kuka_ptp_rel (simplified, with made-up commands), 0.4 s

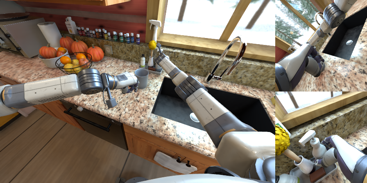R joints 71 15 -48 24 3 -44 121, 884 -365 1068, 75 16 -64, 21 -98 0, 53, tips 16 13 125, 21 80 126, 4 81 126, -13 77 122, -28 75 109. L joints 87 34 -88 118 58 -35 25, 486 -74 1158, 27 -32 -91, -28 87 -40, 0, tips 21 -45 80, 17 -48 125, 6 -44 74, -10 -40 66, -22 -39 60. Torso joints 807. Base. Head -11 46. Camera 128 -16 1521, 68 -14 -72, -20 -98 0

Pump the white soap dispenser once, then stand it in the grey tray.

R: PTP_REL {A1 -0.29, A2 0.28, A3 0.01, A4 0.91, A5 -0.07, A6 -0.48, A7 0.14}
R: GRIP(83.6)
R: SET_thumb({thumb_x -0.6, thumb_y -16.9, thumb_z -0.9})
R: SET_index({index_x 0.1, index_y 13.0, index_z 0.1})
R: SET_middle({middle_x 0.0, middle_y 13.6, middle_z 0.1})
R: SET_ring({ring_x 0.0, ring_y 16.1, ring_z 0.0})
R: SET_little({little_x -0.1, little_y 18.8, little_z -3.0})
L: PTP_REL {A1 -0.02, A2 0.09, A3 0.05, A4 0.20, A5 -0.14, A6 -0.08, A7 0.13}
